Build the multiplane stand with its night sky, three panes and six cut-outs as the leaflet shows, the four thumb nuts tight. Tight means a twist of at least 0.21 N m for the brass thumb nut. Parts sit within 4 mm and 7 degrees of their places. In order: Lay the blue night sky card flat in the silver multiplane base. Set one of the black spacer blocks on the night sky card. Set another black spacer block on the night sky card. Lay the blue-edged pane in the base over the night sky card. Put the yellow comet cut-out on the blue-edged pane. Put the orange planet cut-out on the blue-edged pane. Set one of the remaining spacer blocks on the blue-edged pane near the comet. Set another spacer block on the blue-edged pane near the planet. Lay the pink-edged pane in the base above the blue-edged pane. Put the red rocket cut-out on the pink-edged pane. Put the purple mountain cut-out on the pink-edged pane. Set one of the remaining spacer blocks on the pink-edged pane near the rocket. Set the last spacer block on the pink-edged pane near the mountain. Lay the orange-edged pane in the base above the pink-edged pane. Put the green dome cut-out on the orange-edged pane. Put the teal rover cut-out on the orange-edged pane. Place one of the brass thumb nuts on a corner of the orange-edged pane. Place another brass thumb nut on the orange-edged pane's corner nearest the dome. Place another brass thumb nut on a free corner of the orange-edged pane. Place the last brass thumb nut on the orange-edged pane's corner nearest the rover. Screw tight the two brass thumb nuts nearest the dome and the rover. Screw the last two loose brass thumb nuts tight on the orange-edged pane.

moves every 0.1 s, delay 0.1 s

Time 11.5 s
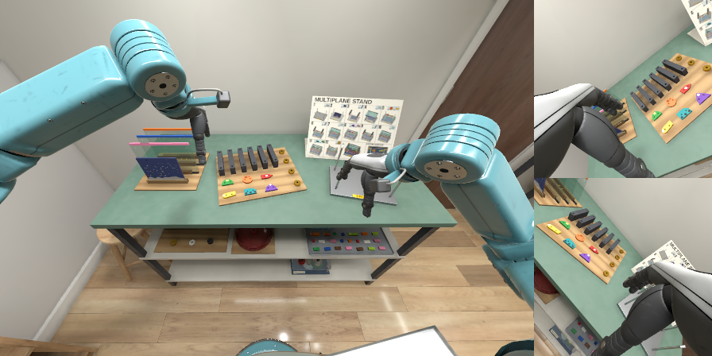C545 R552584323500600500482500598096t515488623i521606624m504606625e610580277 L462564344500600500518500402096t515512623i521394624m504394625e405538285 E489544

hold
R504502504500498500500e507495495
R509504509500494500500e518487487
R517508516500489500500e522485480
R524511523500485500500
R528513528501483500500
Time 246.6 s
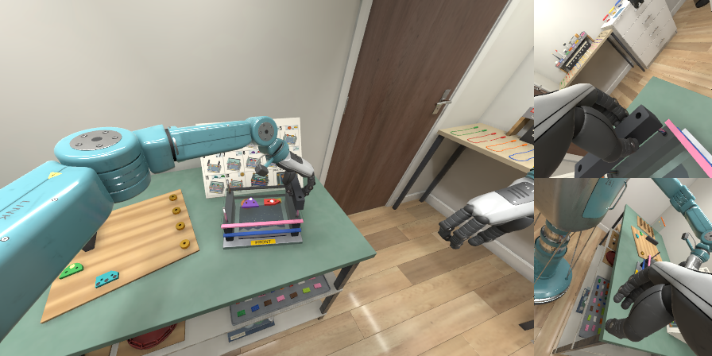C540 R597582299500600500400500505026t516526625i524567626m506568626e633544233 L523596348502600502400502493019t515470624i524436626m507436625e439541308 E504539

L500502499
L500502499
L501502500
L501502500
L501502501
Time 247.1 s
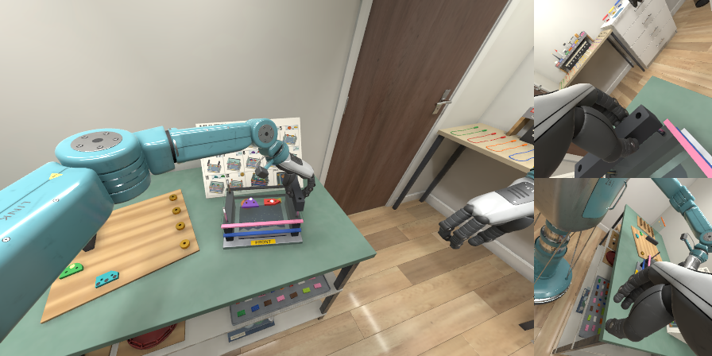C540 R597582299500600500400500505026t516526625i524567626m506568626e633544233 L523597348502600502400502493019t515470624i524436626m507436625e439542308 E504539

L500502501
hold
L499501500
L499501500
hold
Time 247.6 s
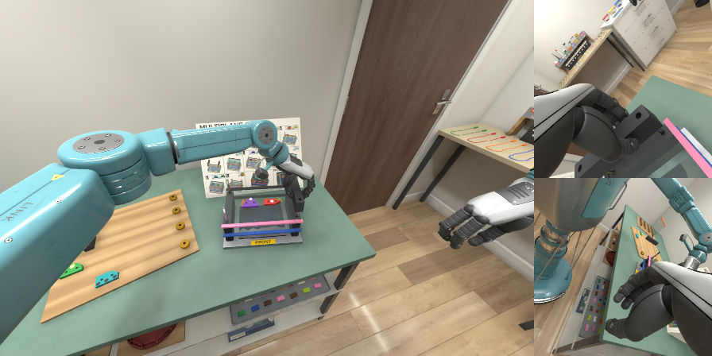C540 R597582299500600500400500505026t516526625i524567626m506568626e633544233 L523598348502600502400502493019t515470624i524436626m507436625e440543308 E504539

hold
L500500500
L501502499501500501500
L501509499
L500515500
L500517500
L500515500e501506500
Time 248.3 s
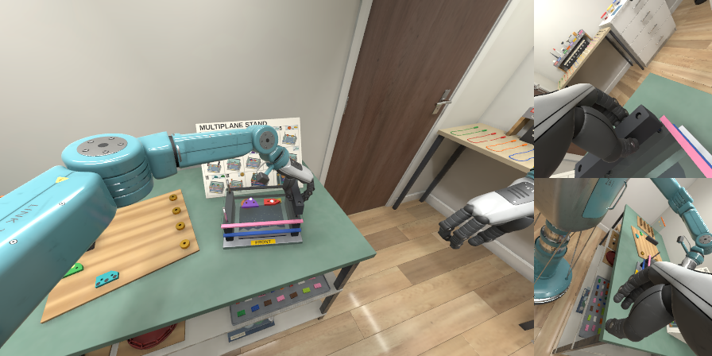C540 R597582299500600500400500505026t516526625i524567626m506568626e633544233 L523602348501600503400501493019t515470624i524436626m507436625e440545308 E504539

L500511500e501503500
L500505500
L500502500
hold
hold
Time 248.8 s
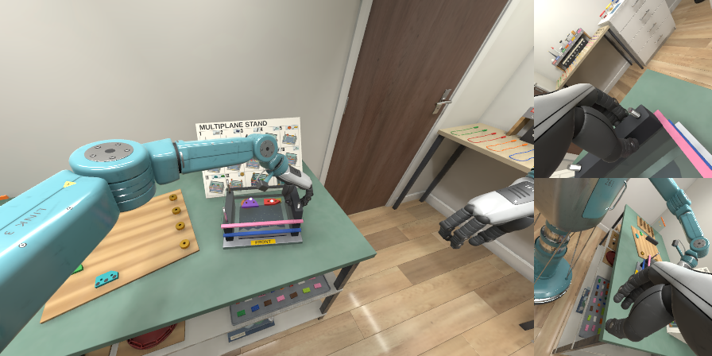C540 R597582299500600500400500505026t516526625i524567626m506568626e633544233 L523606348501600503400501493019t515470624i524436626m507436625e440547308 E504539

Lt501490497i499506498m499505498
Lt500499500i500500501m500501500
Lt500501500i500499500m500499500
L500501500t500501500i500498500m500498500
Lt500502500i500498500m500498500
Lt500502500i500497500m500497500
Lt500507500i500492500m500493500
Lt500506500i500494499
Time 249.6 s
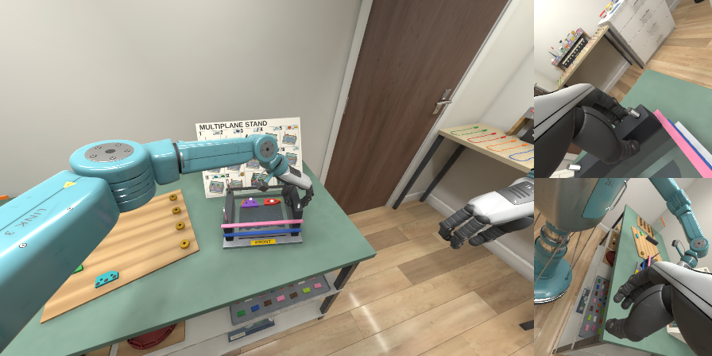C540 R597582299500600500400500505026t516526625i524567626m506568626e633544233 L523607348501600503400501493025t515473624i524433626m507433626e440547308 E504539

hold
hold
hold
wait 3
L500493500
L500480500
